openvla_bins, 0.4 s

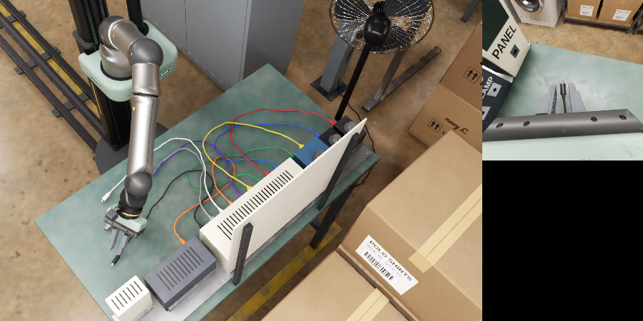R -369 259 1413, -36 88 32, -89 -43 18, 21. Camera 2336, 7 -51 -86

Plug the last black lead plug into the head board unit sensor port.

126 134 134 128 128 128 49
